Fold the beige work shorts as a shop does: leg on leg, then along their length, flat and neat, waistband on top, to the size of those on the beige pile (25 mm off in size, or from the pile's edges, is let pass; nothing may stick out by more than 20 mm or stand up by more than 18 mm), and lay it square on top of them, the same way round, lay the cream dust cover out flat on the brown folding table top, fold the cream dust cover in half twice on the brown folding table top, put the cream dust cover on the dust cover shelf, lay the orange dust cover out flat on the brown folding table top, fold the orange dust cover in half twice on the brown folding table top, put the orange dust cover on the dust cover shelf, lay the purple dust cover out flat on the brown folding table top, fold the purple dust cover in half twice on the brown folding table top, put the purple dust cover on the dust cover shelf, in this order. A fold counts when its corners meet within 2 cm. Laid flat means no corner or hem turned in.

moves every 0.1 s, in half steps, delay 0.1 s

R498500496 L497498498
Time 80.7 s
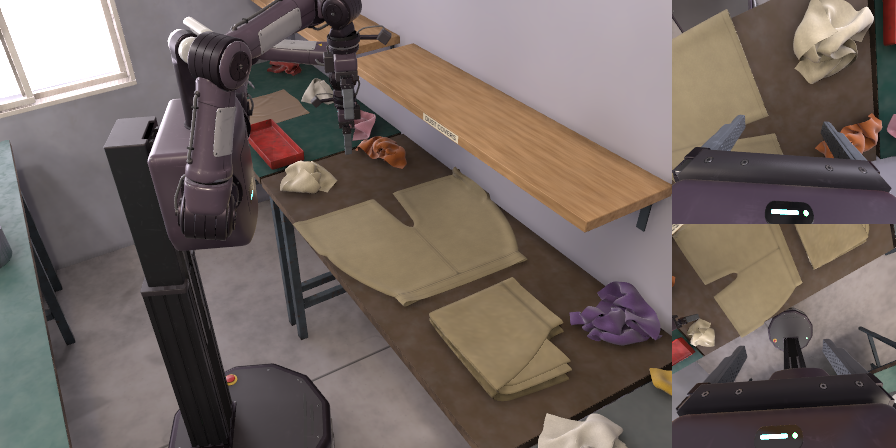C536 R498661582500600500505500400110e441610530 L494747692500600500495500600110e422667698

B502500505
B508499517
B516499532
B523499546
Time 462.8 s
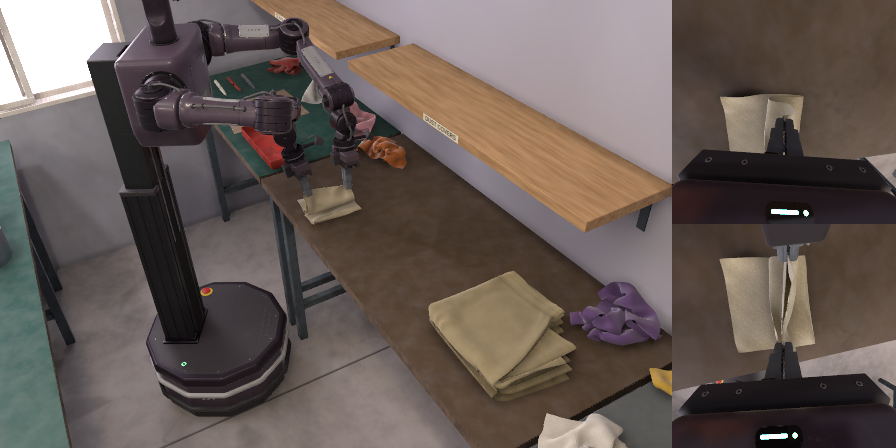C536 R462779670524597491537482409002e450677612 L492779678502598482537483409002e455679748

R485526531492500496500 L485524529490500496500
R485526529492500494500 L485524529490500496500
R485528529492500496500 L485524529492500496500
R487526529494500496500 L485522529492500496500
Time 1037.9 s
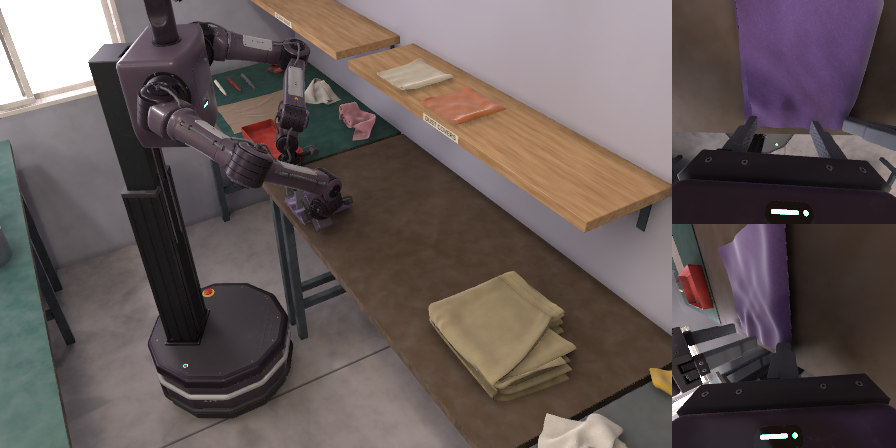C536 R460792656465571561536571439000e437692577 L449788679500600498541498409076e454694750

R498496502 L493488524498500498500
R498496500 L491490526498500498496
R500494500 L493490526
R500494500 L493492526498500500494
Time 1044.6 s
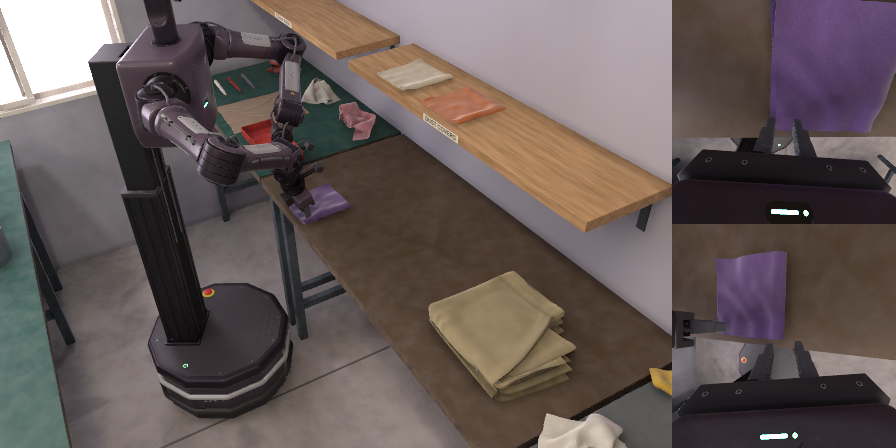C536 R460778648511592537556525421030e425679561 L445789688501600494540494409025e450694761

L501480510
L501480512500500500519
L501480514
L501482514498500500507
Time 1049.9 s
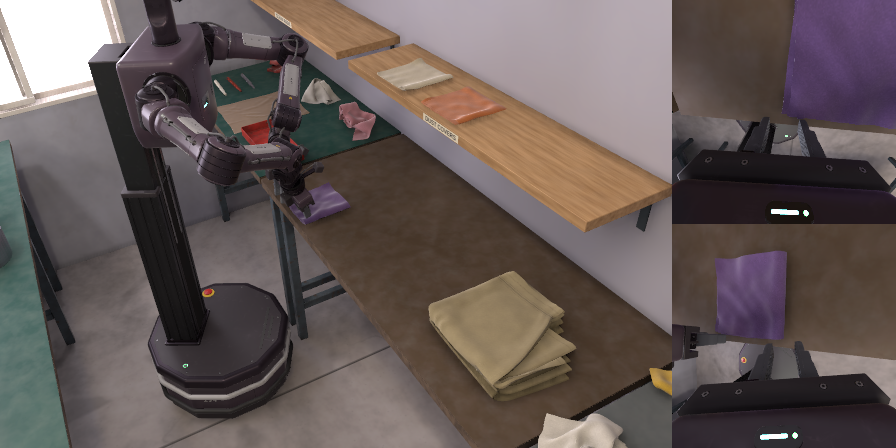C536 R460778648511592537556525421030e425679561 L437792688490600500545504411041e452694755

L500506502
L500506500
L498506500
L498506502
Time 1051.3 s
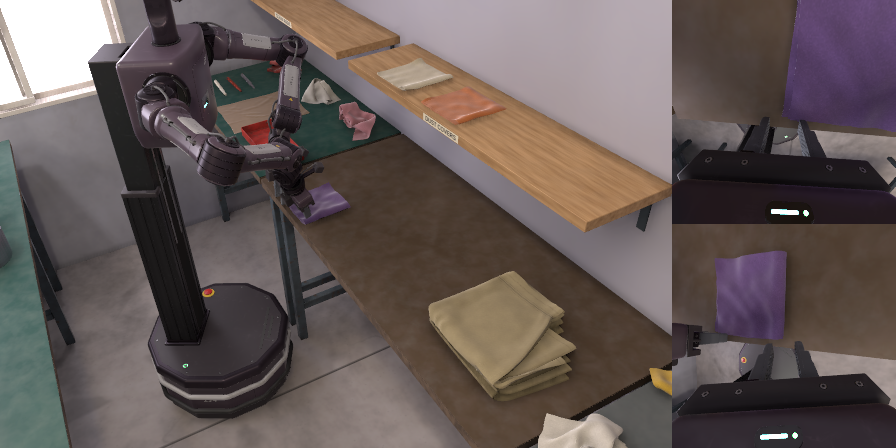C536 R460778648511592537556525421030e425679561 L437794689491600499545503411041e451695757

L493504514
L493504514
L493504512
L493504512
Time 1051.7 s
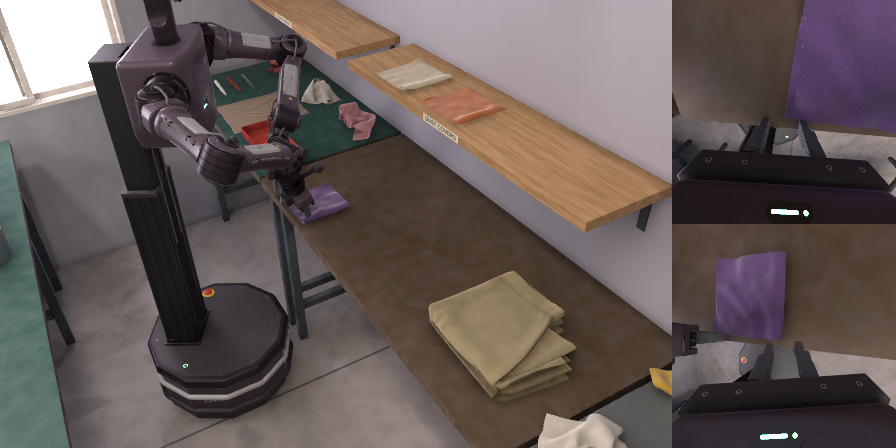C536 R460778648511592537556525421030e425679561 L436794691491600499545503411041e451695758

L493504512
L493504510
hold
L494504508
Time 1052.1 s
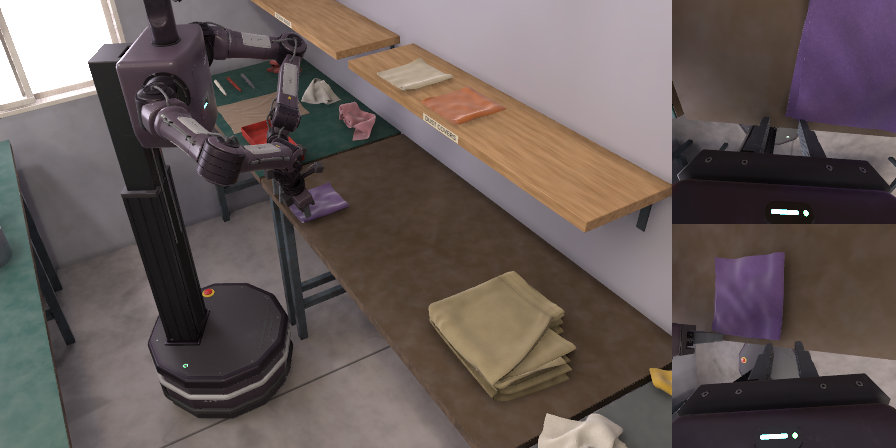C536 R460778648511592537556525421030e425679561 L436794692491600499545503411041e450694759

hold
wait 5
L496502504
L496498504
L498492502
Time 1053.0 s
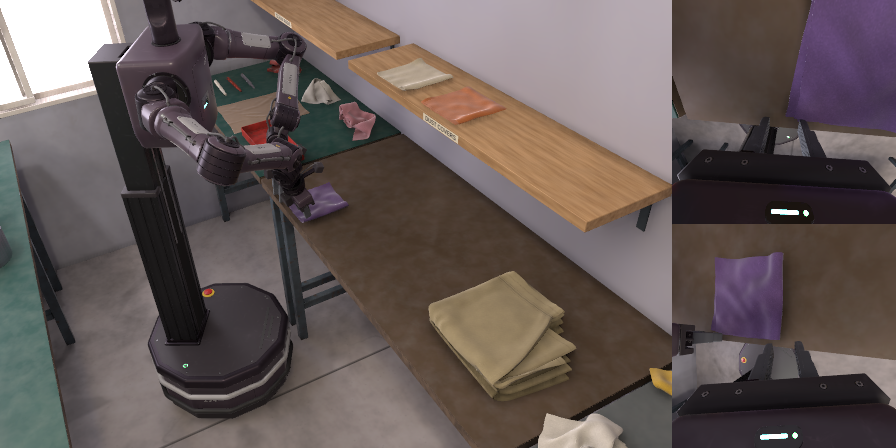C536 R460778648511592537556525421030e425679561 L435794692491600499545503411041e450694760

L500488498502500500504
L498486496
L498486496500500500510
L500486496
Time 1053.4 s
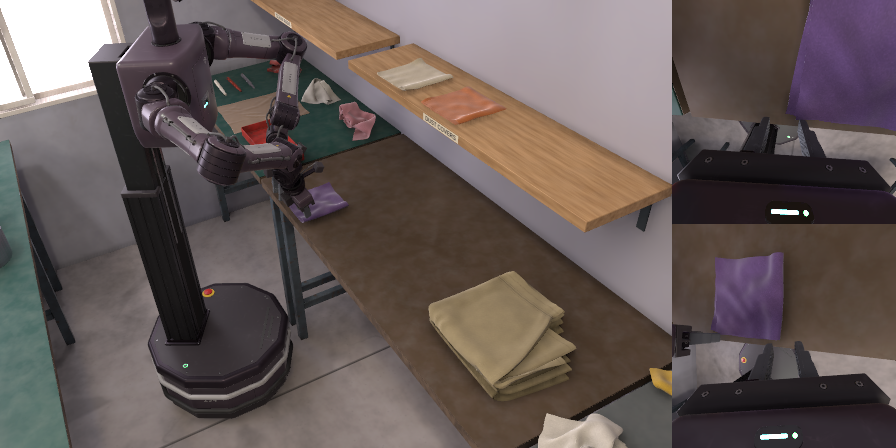C536 R460778648511592537556525421030e425679561 L435791692491600500545504411045e451693759

L500488496
L500492496
L500494496
hold
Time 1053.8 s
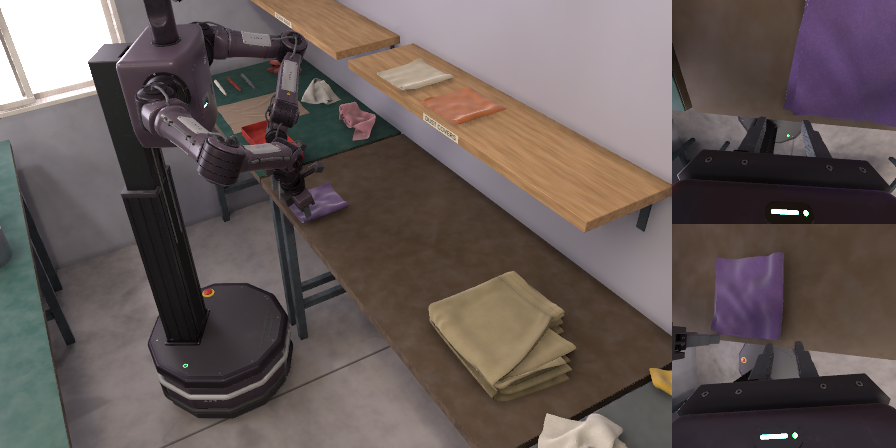C536 R460778648511592537556525421030e425679561 L436789691491600500545504411051e451693758

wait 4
L498500502
hold
hold
hold
L502498502
L508498500500500498496
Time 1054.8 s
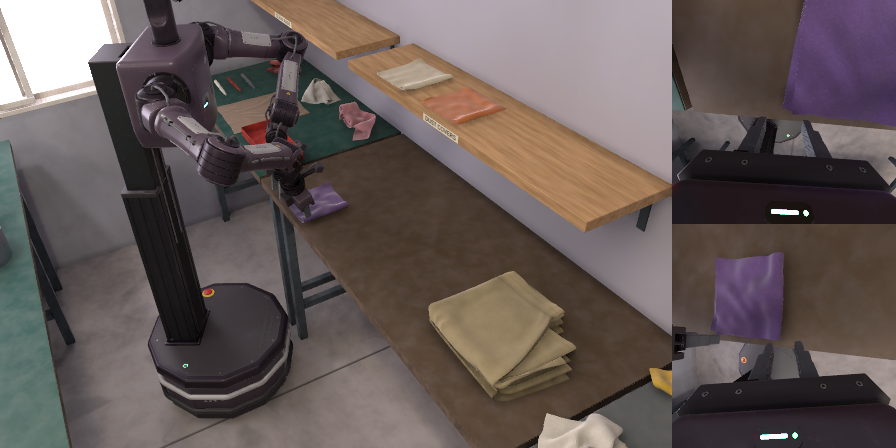C536 R460778648511592537556525421030e425679561 L436789690491600500545504411051e451693758

L514498499500502496500
L516498499500502494500
L518498499498502492506
L518498499498502492490e502490502
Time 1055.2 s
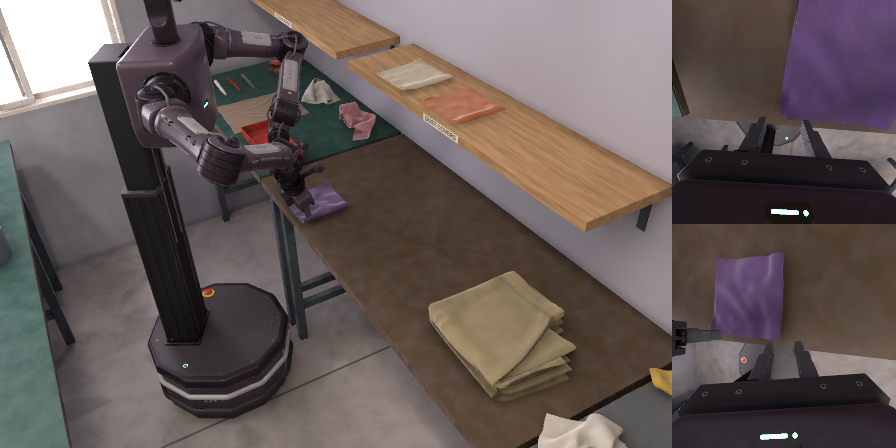C536 R460778648511592537556525421030e425679561 L440789690495600499544502410047e452692758

L518498501498502492500e502488504
L518500501495502490486
L510506501492502492500
L502510504490502495500
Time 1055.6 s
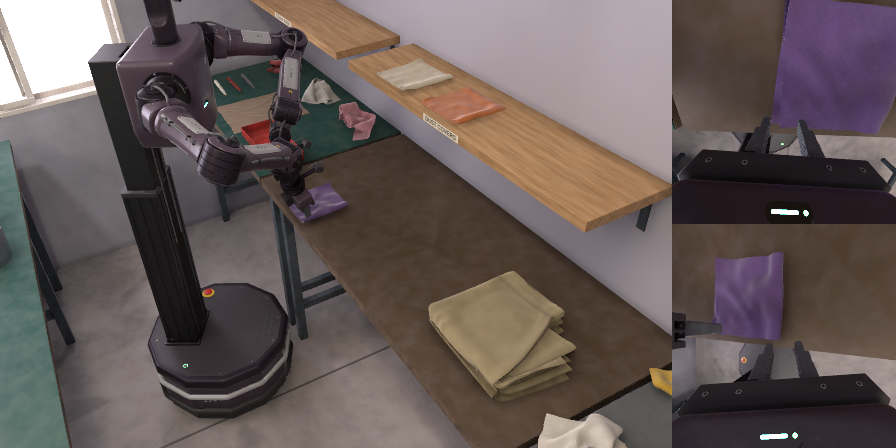C536 R460778648511592537556525421030e425679561 L444789690501600496542496409033e451690760

L500510504492500494500
L498506504
hold
hold
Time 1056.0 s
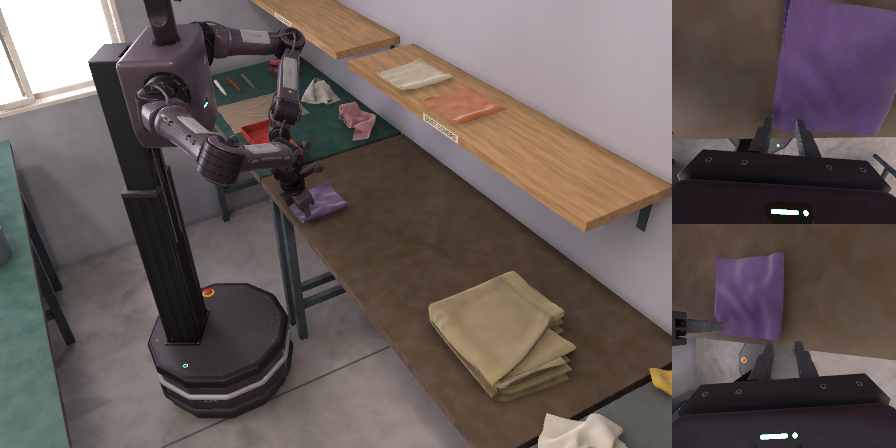C536 R460778648511592537556525421030e425679561 L444791691503600492542491410033e449691763

L498500500
hold
hold
L496500500
L496502498
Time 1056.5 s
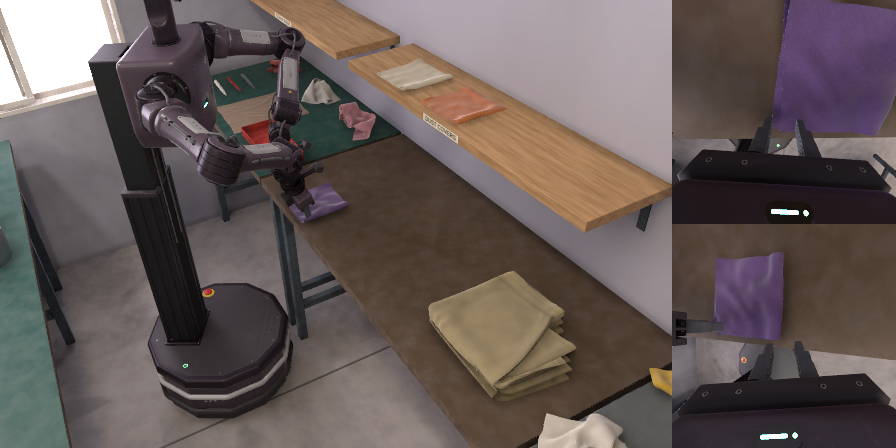C536 R460778648511592537556525421030e425679561 L444791690503600492542491410033e449691763

L496504496
L496504494
L496506496
L498508498
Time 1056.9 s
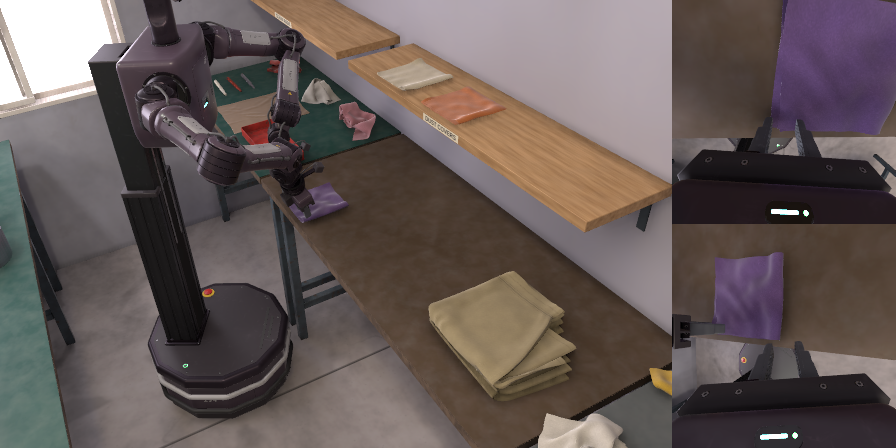C536 R460778648511592537556525421030e425679561 L443792689503600492542492410033e450692762

L498508500
L498508502
L498506502
L498504502
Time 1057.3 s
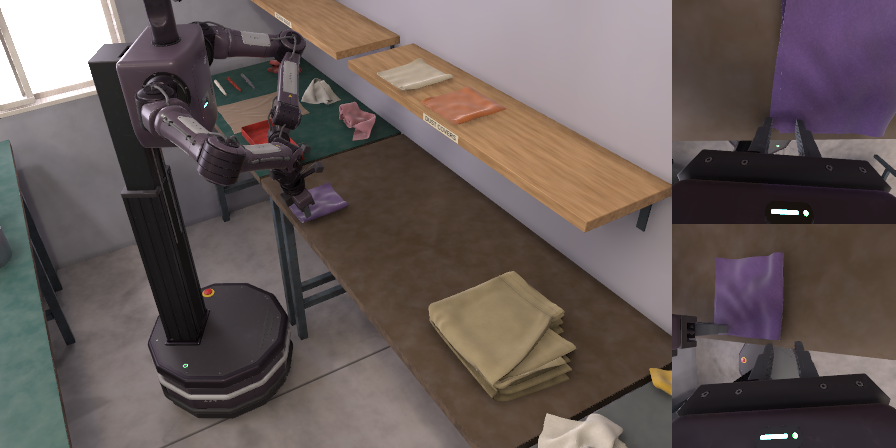C536 R460778648511592537556525421030e425679561 L443794689503600492542491410033e450693762

hold
L498504502500500500495
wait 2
L498504502500500500500
hold
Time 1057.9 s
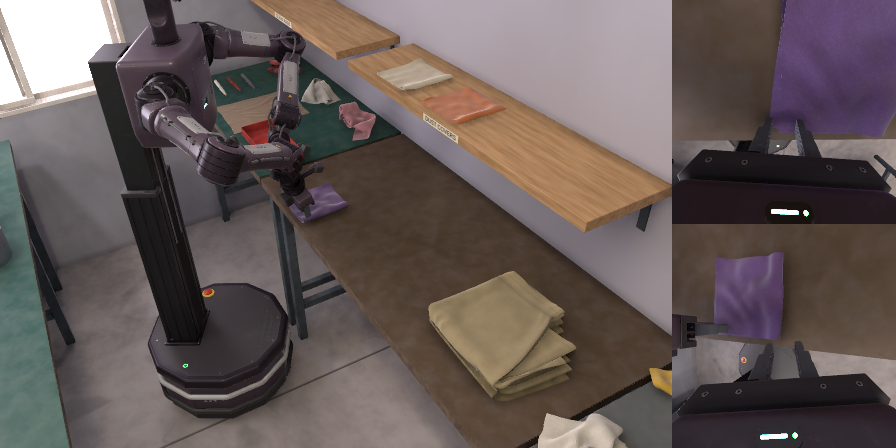C536 R460778648511592537556525421030e425679561 L443794689503600492542492410030e450693762

L500504500
L500504500500500500497
L500504498
L502504496498500498496
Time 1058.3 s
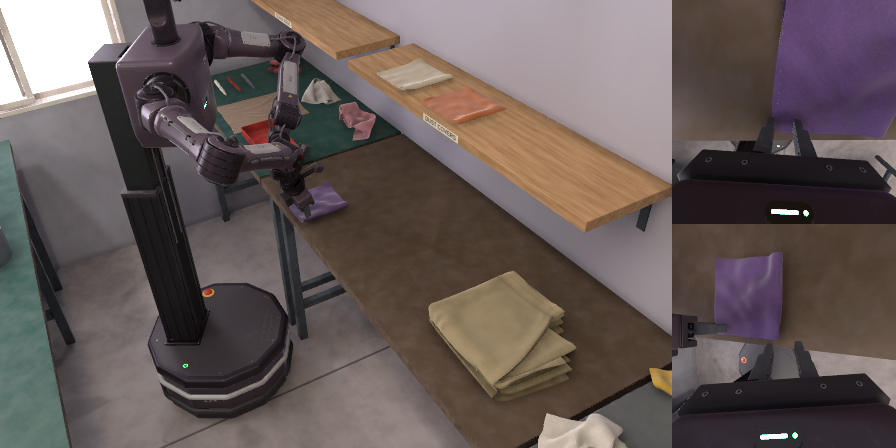C536 R460778648511592537556525421030e425679561 L443794689502600493542493410025e450693761

L502504496496500498500
hold
L502504496
L502504496498500498500
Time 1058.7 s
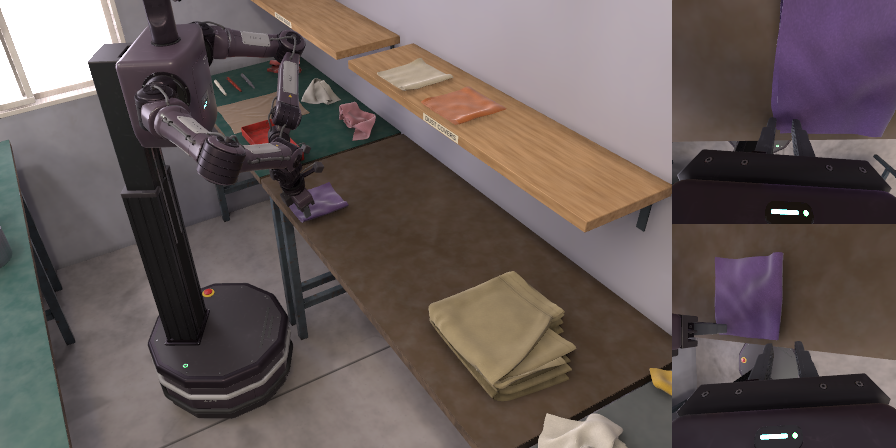C536 R460778648511592537556525421030e425679561 L443794689503600492542491410022e450693762

L502504496
L500504498500500500500
L500504498508500506500
L500504498517500509500
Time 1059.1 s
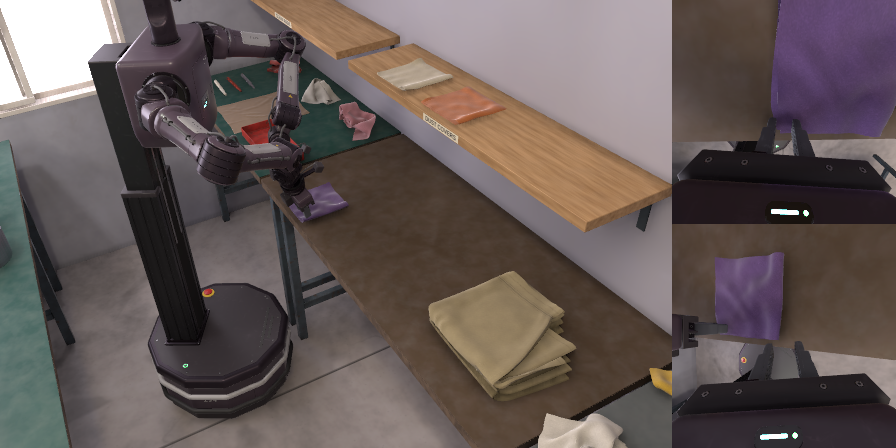C536 R460778648511592537556525421030e425679561 L444794689502600493542492410022e451694759

L500502498523500511500
L498500498525500511500e524492425
L498502498525500511500e526476419
L498502500525500511494e520478421
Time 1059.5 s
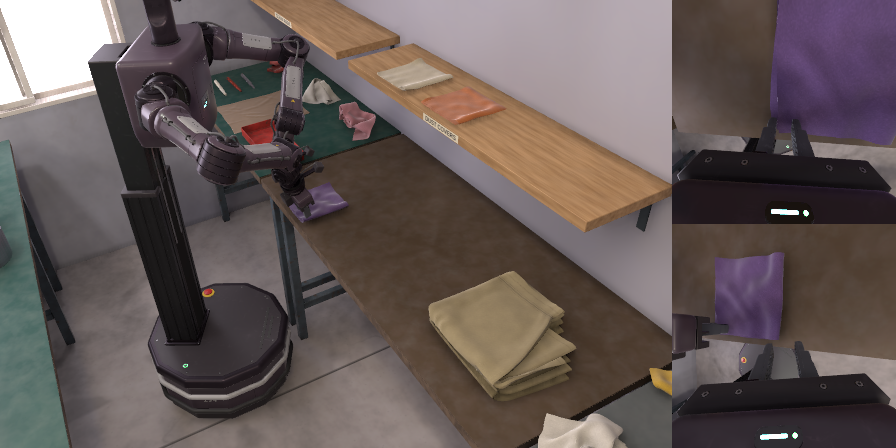C536 R460778648511592537556525421030e425679561 L444793688495599509542511410021e456691744

L498502500519500509500e511486437
L498504498512500505490
L500506498e504490470
Re504496506 L500506500502500502500e505486480
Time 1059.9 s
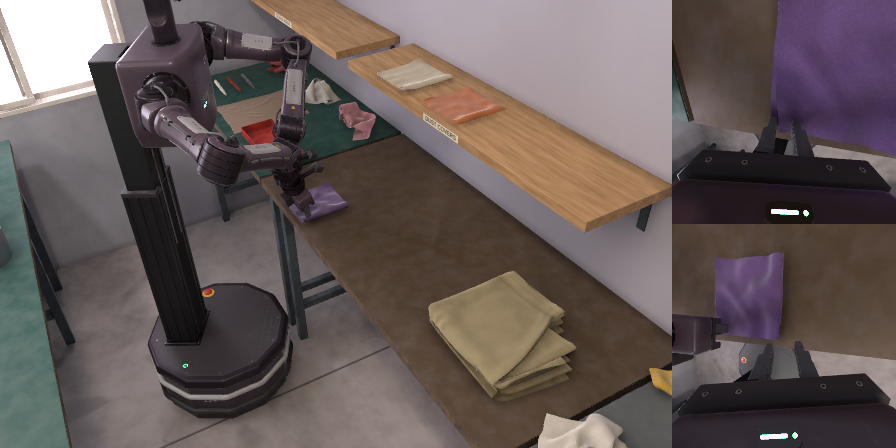C536 R460778647511592537556525421030e425679561 L444793687490597521541523412011e458687735

L500506500
L500508498498500500500
L500508498488500495500
L500508500475498489500
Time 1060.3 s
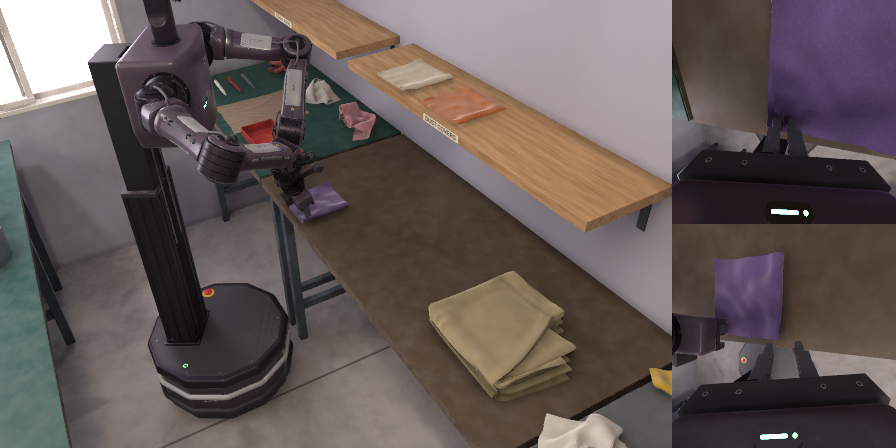C536 R459778648512592537556525421030e426678561 L444793687490597520540523411009e458686736

L500508500471498487500
L500508502471500485500
L500506502471500487500
L500502500475500489500
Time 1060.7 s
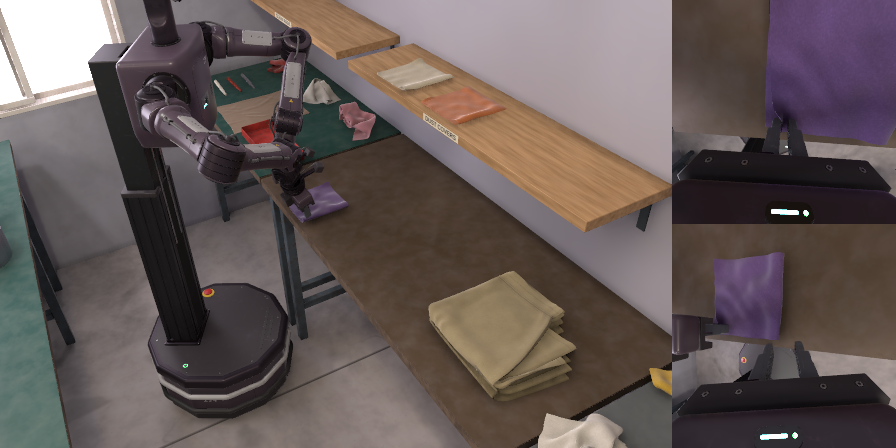C536 R460778648511592537556525421030e425678561 L444794687499600499542500409010e455686752

L500502500486500493500
hold
hold
L500502500490500495500
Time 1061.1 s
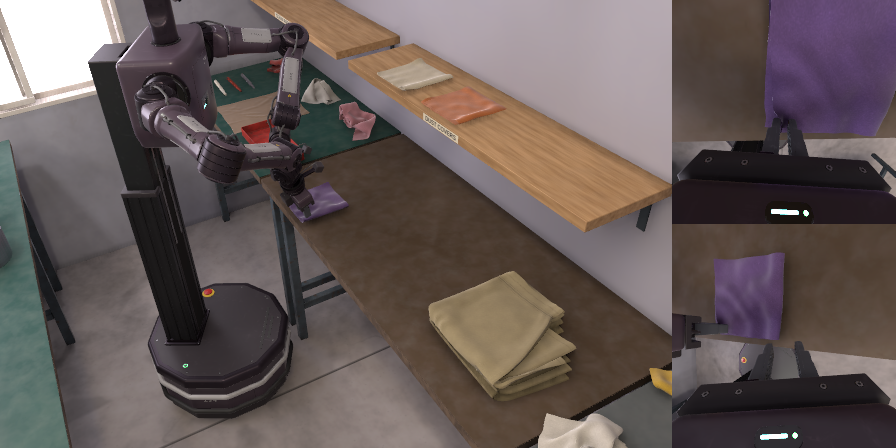C536 R460778648511592537556525421030e425678561 L444794687503600491542490410011e454686756

L498500500481500491500
L498502500488498495497
L498502500496500498495
L498504496498500500514
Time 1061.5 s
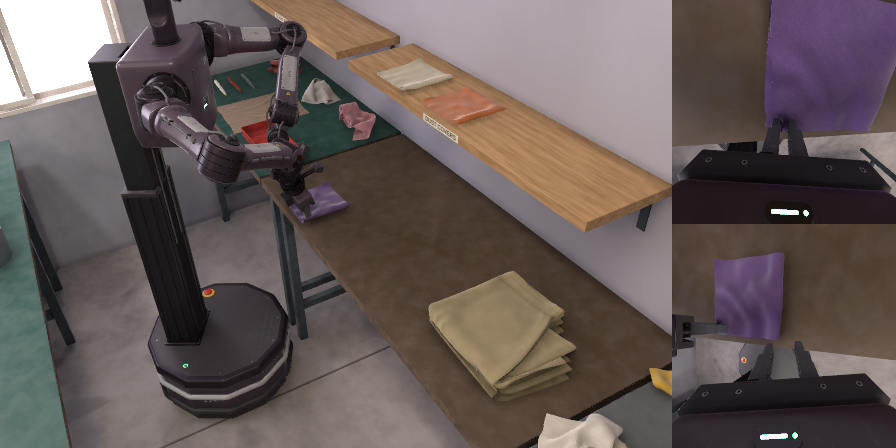C536 R460778648511592537556525421030e425678561 L444793687507598483542482411011e451686762

L496504494498500500495
L496502494498500500505
L498502494
L496502494500500500500
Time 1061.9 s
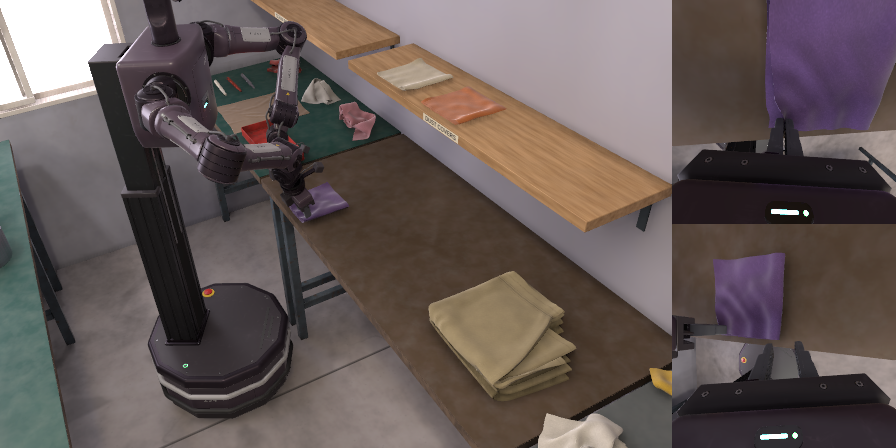C536 R460778648511592537556525421030e425678561 L444793686507598482542481411012e451687762

L496504496
L496504496
L496504494
L496504494
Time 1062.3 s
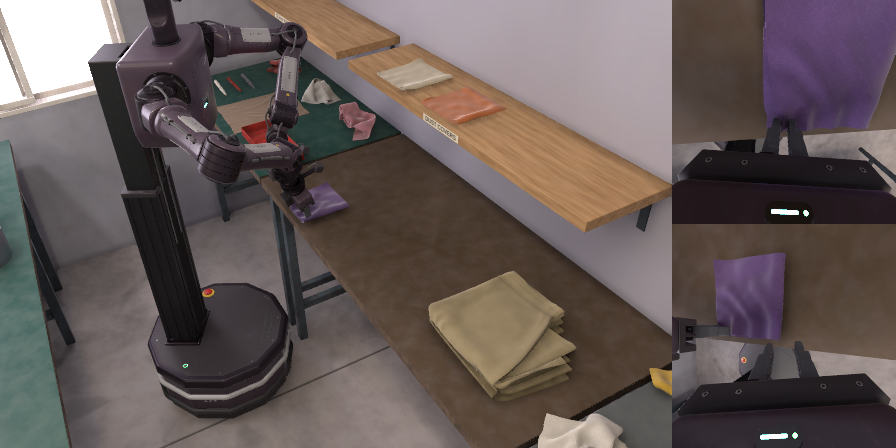C536 R460778648511592537556525421030e425678561 L444793685507598483542481411010e452687760

hold
hold
L496504496
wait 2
L496502498
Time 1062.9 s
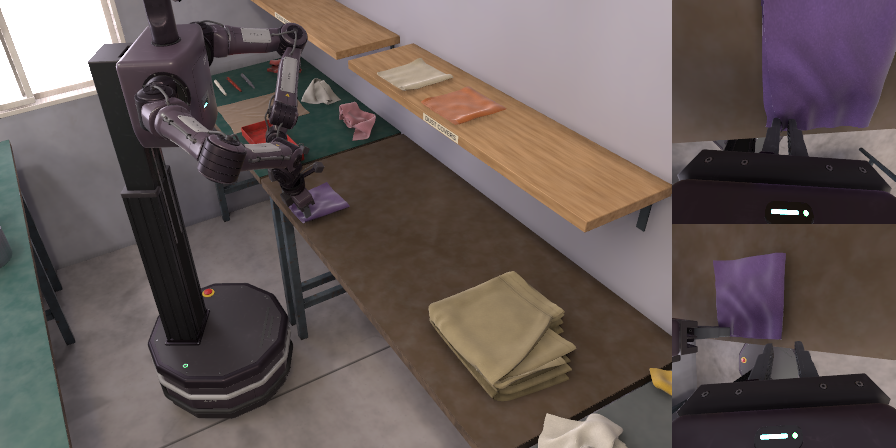C536 R460778648511592537556525421030e425678561 L444793684507598483541482411010e452687760

L494502500
L494504504
L494504506
L492502508
L493502510
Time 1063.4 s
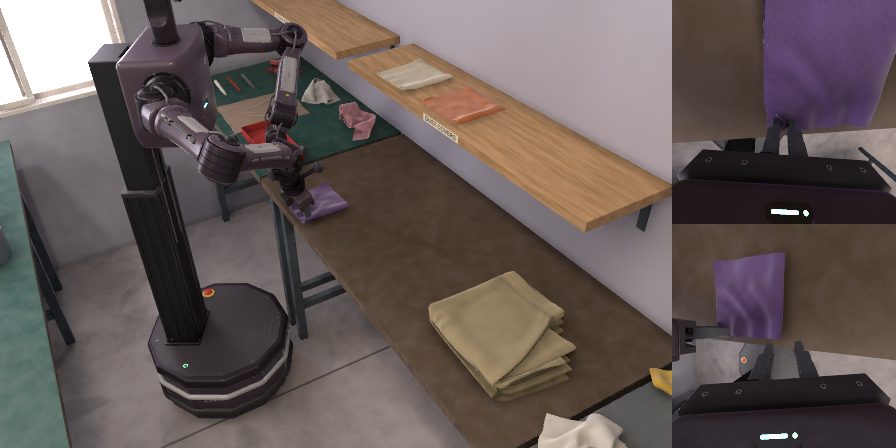C536 R460778648511592537556525421030e425678561 L443793685507598482541481411010e452687761

L494502508
L494502506
hold
hold
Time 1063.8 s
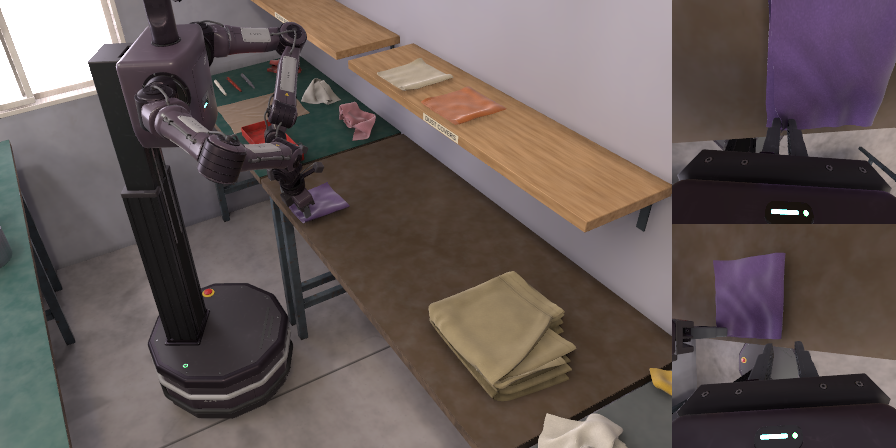C536 R460778648511592537556525421030e425678561 L443793686507598482541481411010e451687762

L498498502
L498494500500500500509
L498488500
L498484500500500500519
L496484502502500502500e506484494
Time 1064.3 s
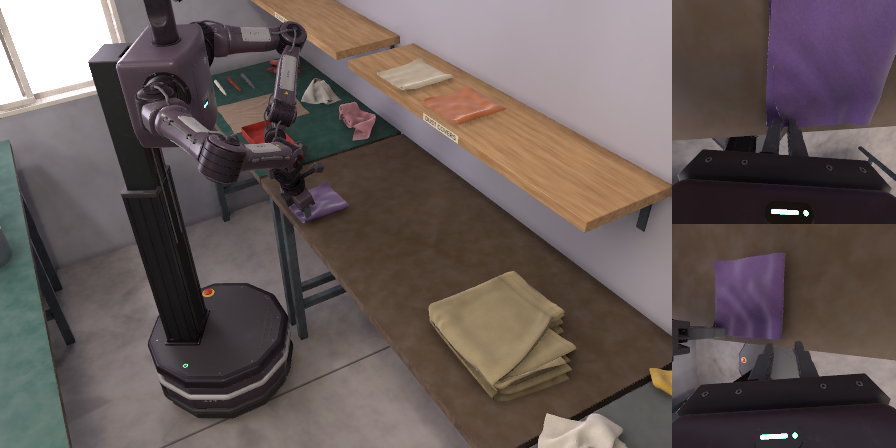C536 R460778648511592537556525421030e425678561 L443792686507598482541481411010e451686762

L494486504504498506527
L492490508506498508500
L491492511509498510509
L489492513509500510500
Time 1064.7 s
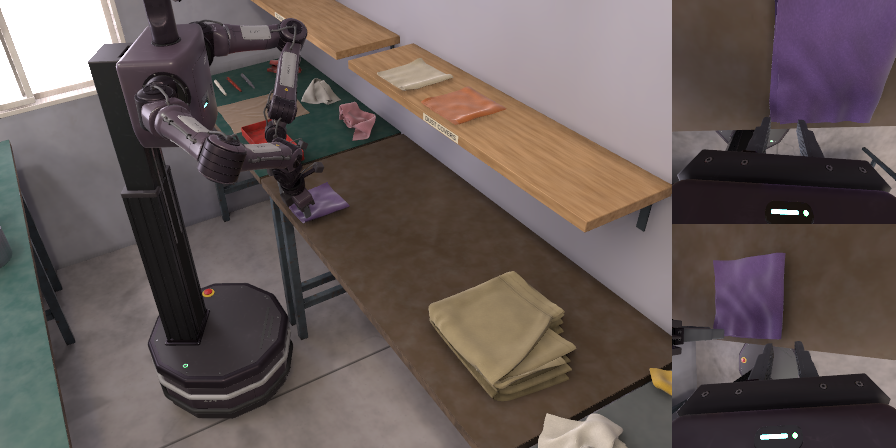C536 R460778648511592537556525421030e425678561 L441789687502599487544488411043e453683760

L487494515509500510507
L487496515511498509500
L489498515511498509500
L491498511506498508500
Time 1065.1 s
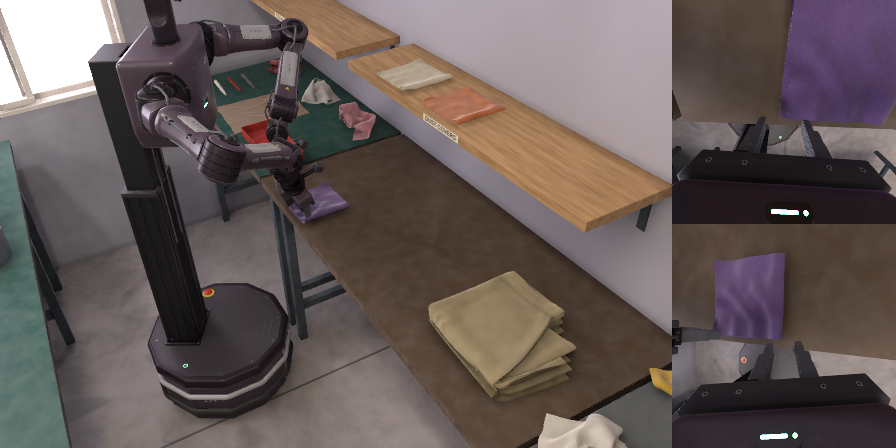C536 R460778648511592537556525421030e425678561 L439788691495600494545497411050e454683758

L492500506504500506500
L496500504502500502500
hold
hold
hold
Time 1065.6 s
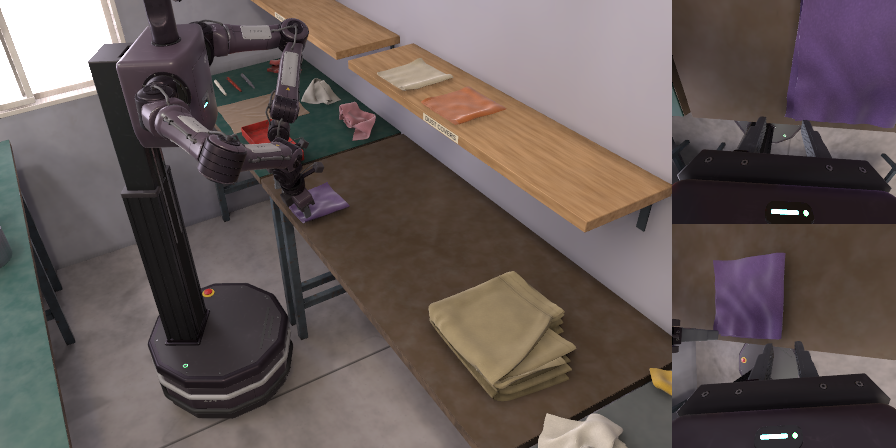C536 R460778648511592537556525421030e425678561 L438788691492600496545500411050e454683758

R496502506500500506500 L500498500498500498497
R495504510503498514494 L502498498496500494490
R493506516507496522500 L504500498492502492500
R493508522509496526489 L504500496489502491483
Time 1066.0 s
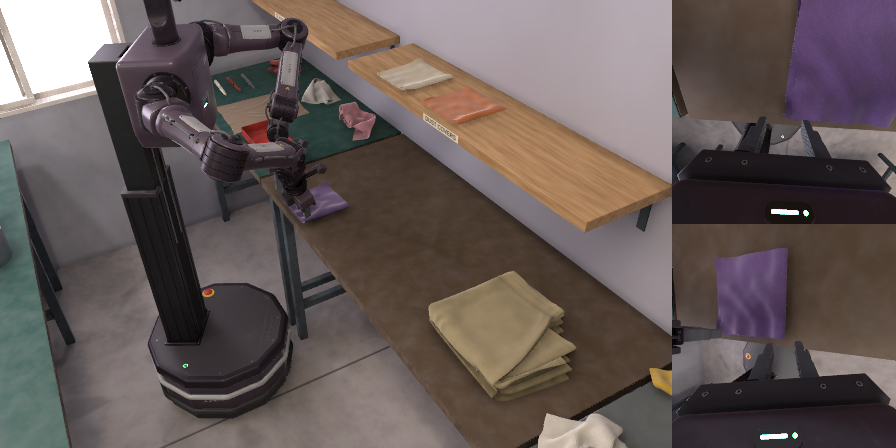C536 R459779650502592540554532423030e428679564 L439788691496600493545495411040e453683760

R493508526509496528500 L506498496491502488500
R493508526509496528496 L506498496491502488493
R491508524507496528500 L506498496491500490500
R489508525507498524495 L504500498492500492493
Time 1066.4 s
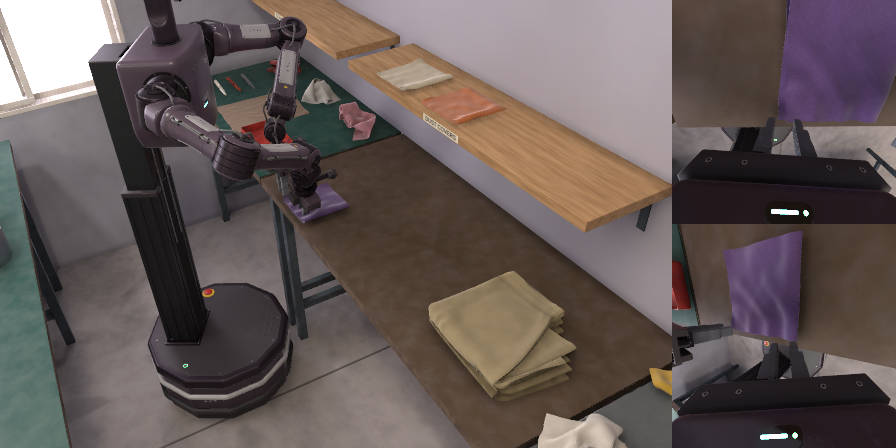C536 R458781655481587546548549427015e434682570 L441788690504599486543486411026e451683763

R489508525507498520500 L502500498492502492500
R489508523507498516500 L502500498494502494495
R489508523507500510500 L502500500496500496500
R489508525506500506500 L500500500496500496500
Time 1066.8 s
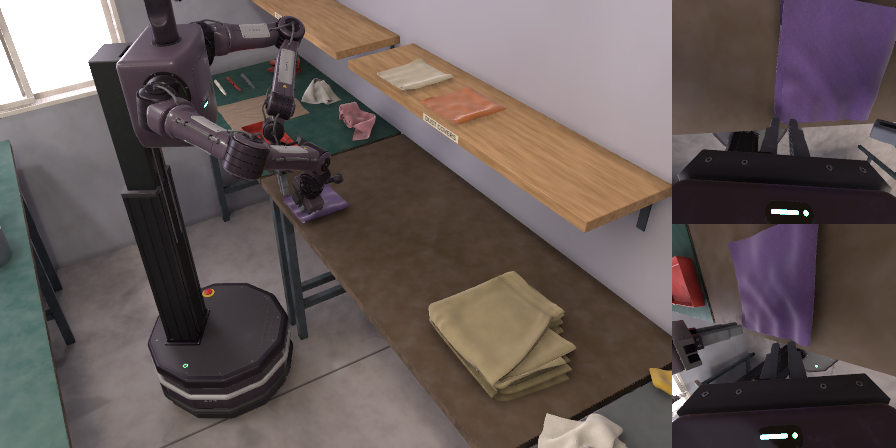C536 R456783660470581550542558430010e437686575 L442788689507598481542480411014e449683767

R491508522506502504500
R487510523504502504503e507510514 L498500500
R489508523504502502500 L500502500498500500500
R489508523504502502490 L500502500498500498496
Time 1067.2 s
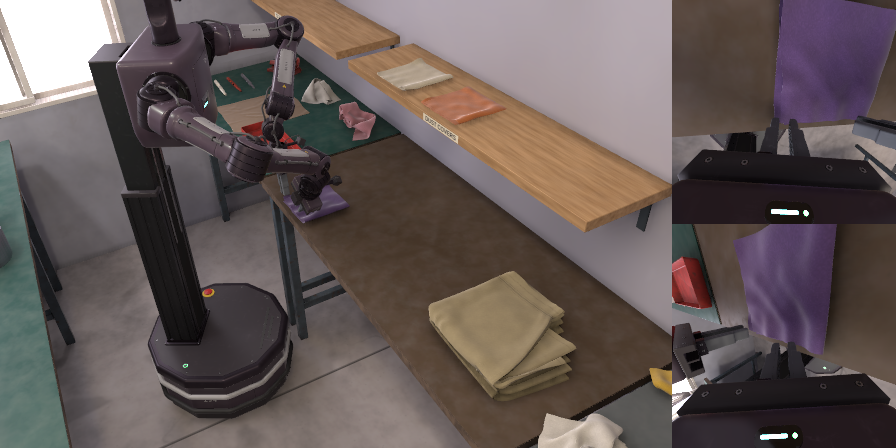C536 R454786666469579553540562432010e438688577 L442789689508598480541478412014e449684768

R489508523504502502500 L500502502498500498500
R489508525504502502500 L500502502
R487508525504502502500 L500504500498500500505
R487506523 L498506498
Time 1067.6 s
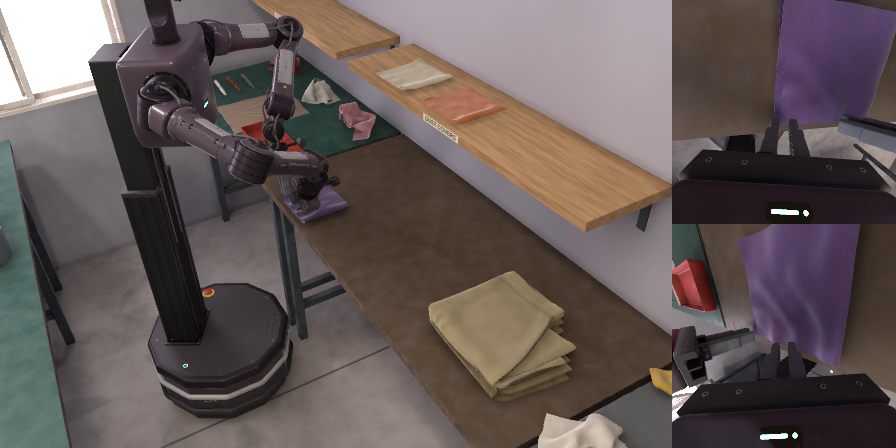C536 R451788671468576556538565434000e438692579 L442789689509597478541477412009e448684769

R489506523502500500500 L498506500
R487506523502502500500 L498504500
R491506517 L498504500
R494502508
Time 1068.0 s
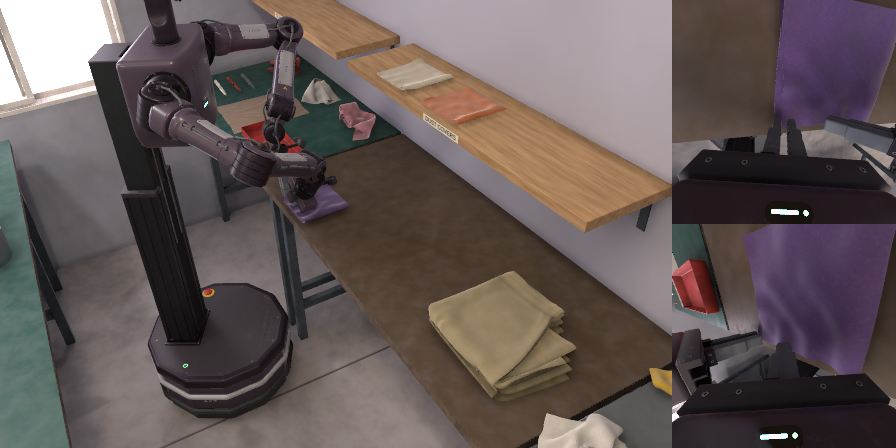C536 R450789676468576557537565434000e439694581 L442791689509597478541476412009e448685769

R496500504
hold
hold
hold
R498502498 L498502500
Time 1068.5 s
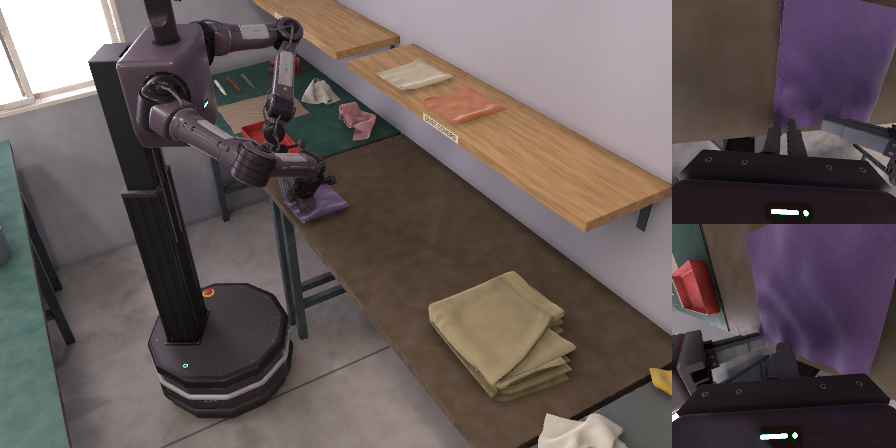C536 R449789676469576557537565434000e439695581 L442791689509597478541476412009e448685769

R498504498 L498504500
R498506500 L498506500
R498506500 L500508498
R498508500 L500510498
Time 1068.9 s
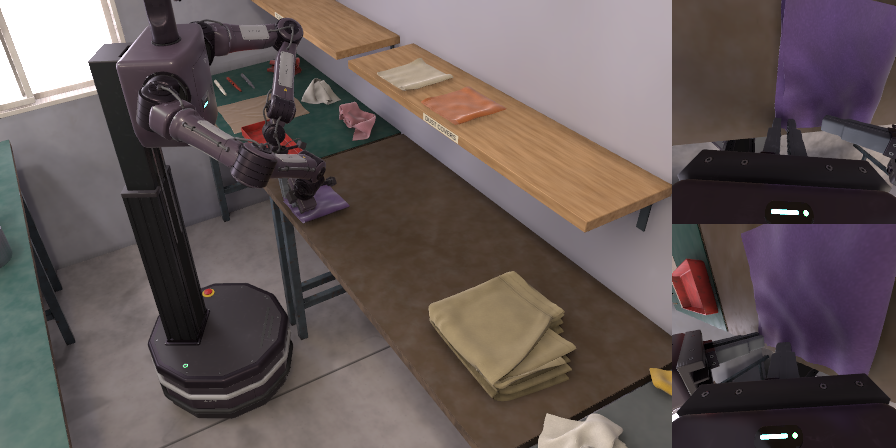C536 R449791676468576557537565434000e439696582 L442792689509597478541476412009e448686768

R498506500 L500510498
R498504500 L498508500
L498506500
R500502500
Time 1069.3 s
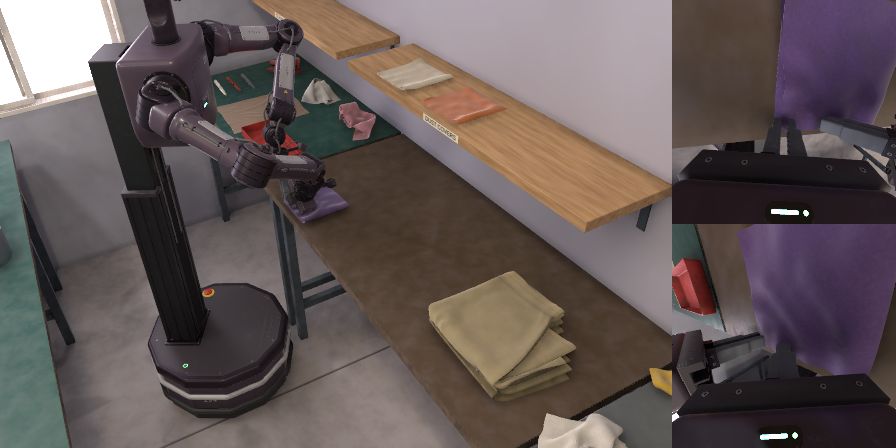C536 R449792676469576557537565434000e439696582 L442793689509597478541476412008e448687768

R500500500
L500506498
hold
L500506494
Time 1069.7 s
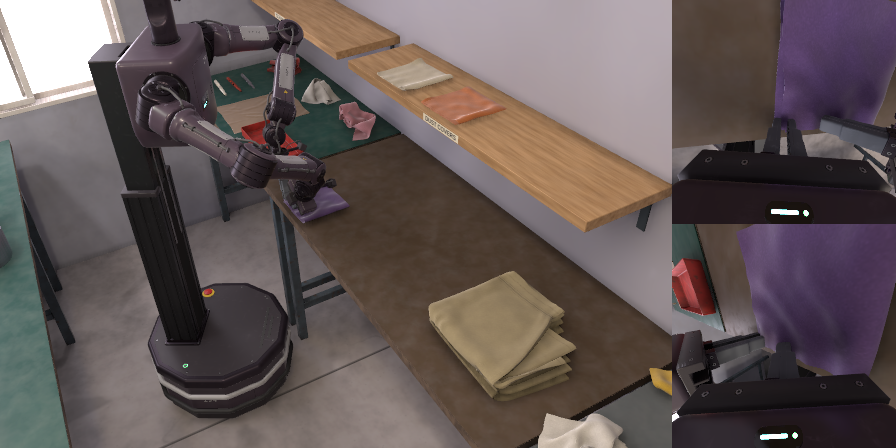C536 R449792676468576557537565434000e439696582 L442793689509597478541477412009e448687768

L502506492
L501506490
L501506490
L499506490498500498497
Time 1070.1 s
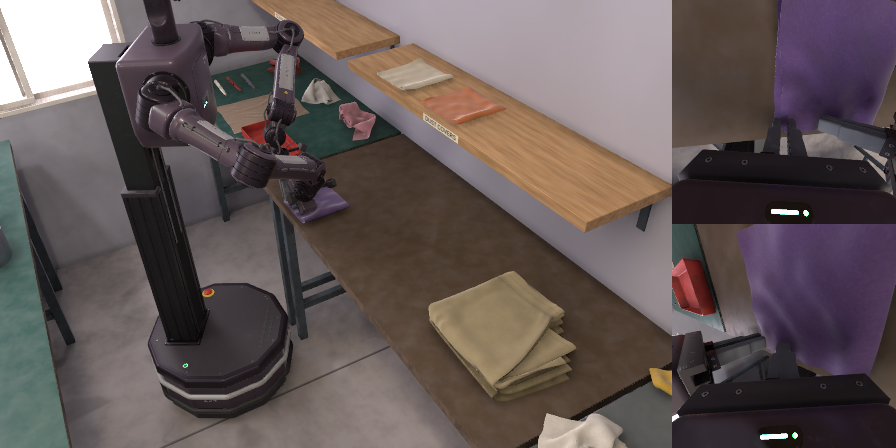C536 R449792676468576557537565434000e439696582 L443793688509597479541477412009e449687767

L499506490
L499506488
L501506488498500500509
hold
